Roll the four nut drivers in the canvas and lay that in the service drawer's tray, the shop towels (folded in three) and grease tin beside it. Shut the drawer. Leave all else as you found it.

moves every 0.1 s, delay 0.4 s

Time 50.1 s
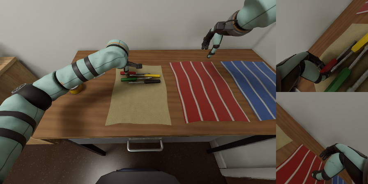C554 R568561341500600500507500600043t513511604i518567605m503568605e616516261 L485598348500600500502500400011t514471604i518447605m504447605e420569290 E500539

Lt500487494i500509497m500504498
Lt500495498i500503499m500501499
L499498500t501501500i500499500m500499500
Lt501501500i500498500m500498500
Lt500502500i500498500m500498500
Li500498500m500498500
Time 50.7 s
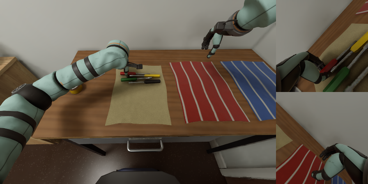C554 R568561341500600500507500600043t513511604i518567605m503568605e616516261 L485598348500600500502500400012t513472604i518447605m504447605e420569290 E500539

Li500498500
Lt500503500i500499500
Lt499503501
hold
hold
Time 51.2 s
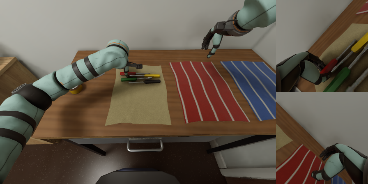C554 R568561341500600500507500600043t513511604i518567605m503568605e616516261 L485598348500600500502500400017t514474604i518444605m504444605e420569290 E500539

hold
L499495499t500501500
L499491499i500499500
L499488500
L499485500t500501500m500499500
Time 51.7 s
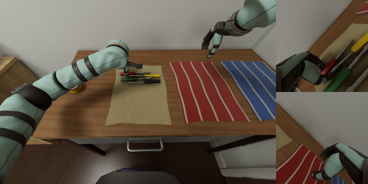C554 R568561341500600500507500600043t513511604i518567605m503568605e616516261 L485598348500600500502500400021t513477605i518444605m504444605e420569290 E500539

L499485500
L499487501t500502500i500499500m500498500
L497491504500500499500t500501500
L496494507499500497500t500502500i500499500
L495495510497501494500t500501500i500499500
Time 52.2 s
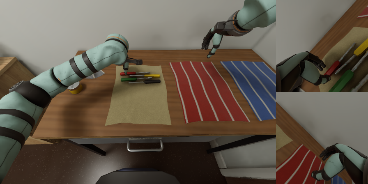C554 R568561341500600500507500600043t513511604i518567605m503568605e616516261 L485592349500600500502500400023t513478605i518443605m504443605e421565291 E500539

L495495512497501493500t500501500i500499500m500499500
L494496513497501492500t500501500
L494497513497501492500i500499500
L495497510497500494500
L497498506498500496500
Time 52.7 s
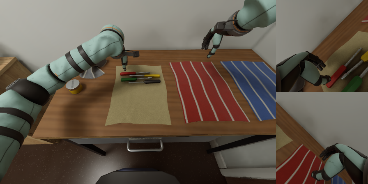C554 R568561341500600500507500600043t513511604i518567605m503568605e616516261 L484589354508600496501496400026t513480605i518441605m504441605e420564291 E500539

L498498502
hold
hold
hold
R498498499
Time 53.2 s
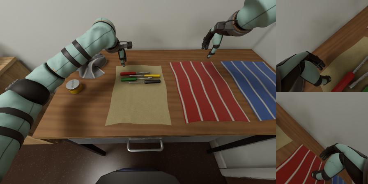C554 R568561341500600500507500600043t513511604i518567605m503568605e616516260 L482589359517598491500491400027t513481605i518440605m504441605e420564291 E500539

R495499498499501503500
R489501498499502507500
R481502497498502513500
R473502496496503519500e497503506
R466501495494505524500e496504508
R459498494491507529500e497508509
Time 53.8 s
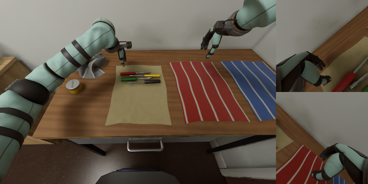C554 R565562340495600499509501600043t513511604i518567605m503568605e616516261 L482589359517598491500491400027t513481605i518440605m504441605e420564291 E500539

R454495494489509535500e496508510
R451489494486512540500e496509510
R450481495481515545500e497512510 L500498499
R453474498477518549500e497515511
R459467504472521552500e497517512
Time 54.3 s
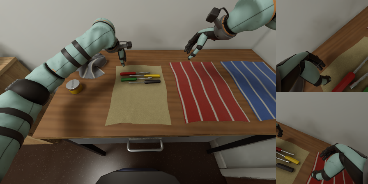C554 R544562338448585490515521597043t513511604i518567605m503568605e614519264 L482589359517598491500491400027t513481605i518440605m504441605e420564291 E500539

R467463510467523555500e497517511
R479462517462525557500e497521511
R493465526456527559500e497523511
R507473533452527560500e497524510
R518484537449527560500
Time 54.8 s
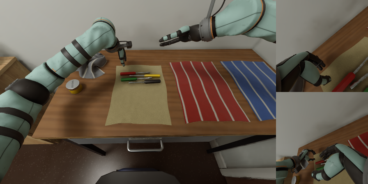C554 R519545340400504499502572569044t513511604i518567605m503568605e613525269 L482588359517598491500491400027t513481605i518440605m504441605e420564291 E500539

R525488536446526562500
R528494530444524565500
R528504523443522565500
R524516515444521564500e497514505
R519526507445520561500e496512505
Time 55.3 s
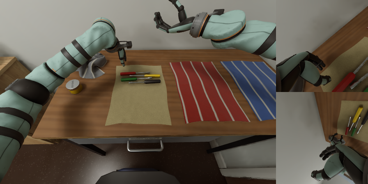C554 R526530360458447573428569509044t513511604i518567605m503568605e612535273 L482588359517598491500491400027t513481605i518440605m504441605e420564291 E500539

R517532500448521557500e497510504
R520533496452526550500
R521532492455528542500
R518529487459528537500
R514526482464527531500
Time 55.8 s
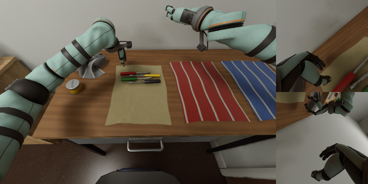C554 R542546368514546588413463534044t513511604i518567605m503568605e611541275 L482588358517598491500491400027t513481605i518440605m504441605e420564291 E500539

R510521480468525525500e497503503
R507516479471522521500e497504503
R504513480475519517500e497503503
R502509482480516512500e497502503
R501506485485513509500e497501503
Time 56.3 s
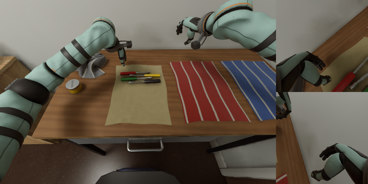C554 R549562360501594535466467588044t513511604i518567605m503568605e611543275 L482588358517598491500491400027t513481605i518440605m504441605e420564291 E500539

R502504489489509506500e497501503
R502502492492506503500e497502503
hold
R500499498
hold
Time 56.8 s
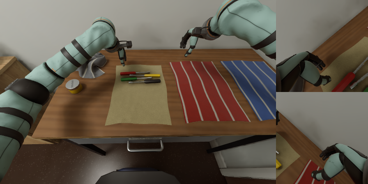C554 R551568350484599503498496600044t513511604i518567605m503568605e611543275 L482588358517598491500491400027t513481605i518440605m504441605e420564291 E500539

R499498499500500500500
R499498499
R497500500m500499500
R493503501
R487507503500500499500t500503500i500499500 L500500499501500500500t500501500m500499500
R480511506t500508500i500496500m500498500
R474515508t500504500m500496500 L499500499501500501500i500499500
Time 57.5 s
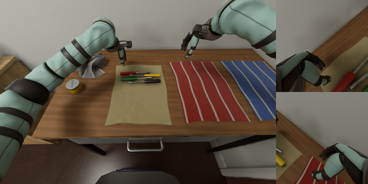C554 R551568349482598500500500600044t513511604i518567605m503568605e611543275 L482588358517598491500491400027t513481605i518440605m504441605e420564291 E500539

R470518509500500499500t500506500i500496500m500497500 L499501499502500501500
R469519509t500501500i500499500 L500501499502500501500
R470520509501500499500t500502500i500498500m500499500 L500501499502500501500
R473519507501500499500t500507498i500495499m500497499 L501501499502500501500
R477518506501500498500t500501500i500499500m500499500 L500501500502500501500
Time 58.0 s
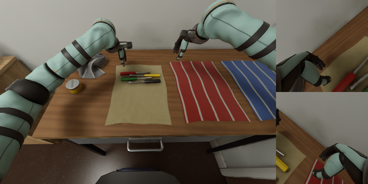C554 R541575353484599499500501600035t513516604i518564605m503564605e602547282 L482589359516598493500493400029t512481605i518440605m504440605e420565291 E500539

R482515504t500506499i500496500m500498500 L500502500
R487513503t500497501i500501501 L501503499502500501500
R490512502 L501503499
R491510501500500499500i500501500 L500503499502500501500
R493509501 L500504499
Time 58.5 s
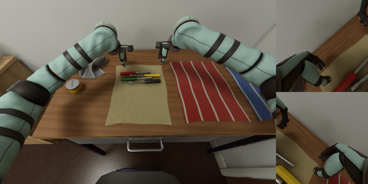C554 R527586358486599500500500600028t513521604i518560605m503562605e591553288 L482591359514599496500496400029t512481605i518440605m504440605e420566291 E500539

R495508500 L500505499501500501500
R497507499t500499500 L500505499
R499505499 L500504499501500500500
R500504499 L500504499
R500504499 L500504499
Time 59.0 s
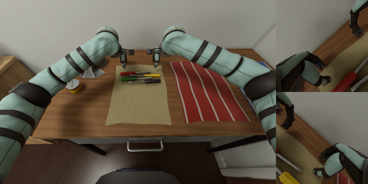C554 R522593359488599499500501600029t513519604i518560605m503561605e586557290 L483593359513599499500499400029t512481605i518440605m504440605e420568290 E500539

R500503499 L500503499
R500502499 L499502499
hold
L500499498
hold
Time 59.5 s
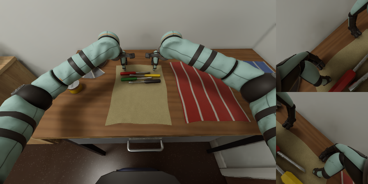C554 R521597360487599500500500600030t513518604i518560605m503561605e586559290 L483597360512599500500500400029t512481605i518440605m504440605e420569289 E500539

hold
hold
hold
hold
R501499499
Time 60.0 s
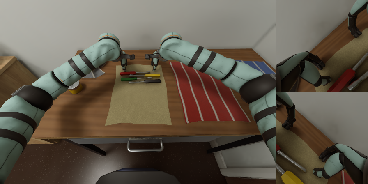C554 R521597360487599500500500600030t513518604i518560605m503561605e586559290 L483598359512599500500500400029t512481605i518440605m504440605e420570289 E500539

hold
hold
R500498498
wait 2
R500500499 L501499499
R500501499 L501500499
R499502499
R499503498 L500499498
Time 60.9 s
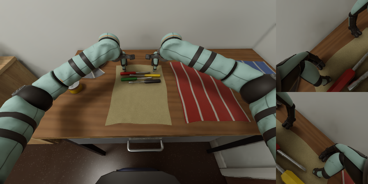C554 R522598359487599500500500600030t513518604i518560605m503561605e586559290 L483598359512599500500500400029t512481605i518440605m504440605e420570289 E500539

L500500498
Rt500501500m500501501
Rm500499501
R500503498t500503500i500499500m500500501 L500500499
Rt501507499i500496500m500499501
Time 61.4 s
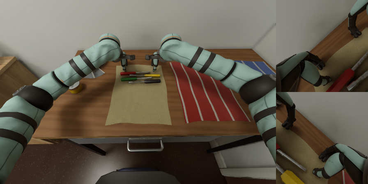C554 R522598360488599500500500600030t513518604i518560605m503561604e586560290 L483598360512599500500500400029t512481605i518440605m504440605e420570290 E500539

R499502498t501510498i500494499m500498500 Lt500499500i500502500m500502500
R499502498t501514497i500491498m500496500 L500500498t500495499m500501500
R500502497t501513497i499492498m500495500 Lt501489498i500505499m500502500
Rt501511497i499493498m500495500 L499499498t502482495i499510497m500505499
R500501497t500505498m500496500 L500499497t502477492i499515496m500508498
R499501496t500505498i500495499m500496500 L500499497t502481492i499513496m500508498
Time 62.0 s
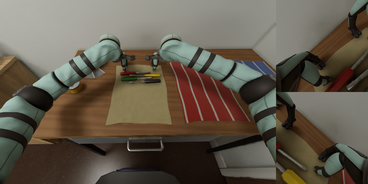C554 R521598360488599500500500600013t514530602i518553604m504558604e586560290 L483598359512599501500501400025t513479604i518441605m504441605e420570290 E500539

R499501496t500502500i500497500 L500499497t501490496i500507498
R500501496t498489505i501504503m500500503 L500498497t499513506i501495503m500500502
Rt499493503i501504502m500503502 L500498497t499511505i501496502m500497502
R500501497t500504499i500497499m500500501 L500498497t500501501i500503500m500500501
R500502497t502519492i499488495m500495499 Lt499502502i500501501m500502501
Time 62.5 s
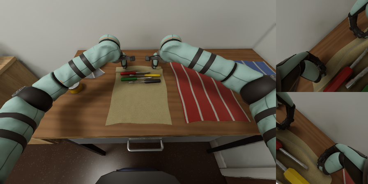C554 R521599358487599500500500600000t514538600i517547603m504551602e587560289 L483598358512599500500500400000t514459598i517452602m504449603e420570289 E500539

R500502497t503522490i499486494m500493498 L500499498i500502501
R500502497t502516492m500495499 Lt499501502i500501501m500503501
R500501497 L500500497t500498501i500504501m500503501
R500501497t503513493i500488495m500498500 Lt500496500i500505500m500504501
Rt503513493 Lt500495500i500506500m500504501
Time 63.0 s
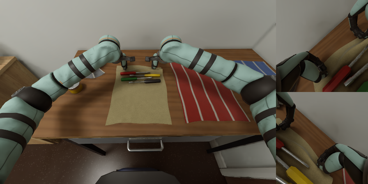C554 R521599358487599500500500600000t513540601i517546603m504547602e587560289 L483598357512599500500500400004t513468604i518451605m504450604e419571289 E500539

R500502498t503513493m500497500 Lt500495500i500507499m500504501
R500499499500500500500t500491504i499504502m500504503 L500499499t500495500i500506499m500504501
Rt501494504i499501502m500501503 Lt500494499i500506498m500504500
Rm500500503 Lm500505500
R500500499t500500502i500498501m500499502 Lt502486496i499509497m500504499
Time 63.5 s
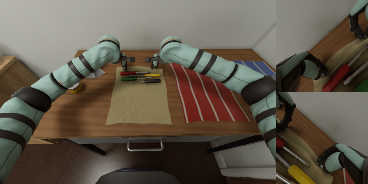C554 R521599357487599500500500600000t512542600i519545603m504546602e588560289 L483598357512599500500500400000t512465605i518456606m504456605e419571289 E500539

Rt500502501i500496500m500498501 Lt503476491i497514494m500506497
Rt500503500i500495500m500497501 Lt505467484i496519489m500509494
Rt500505500i500495499 Li496519490
Ri500494499m500497501 Lt505471485
Ri499494498m500496501 Lm499509495
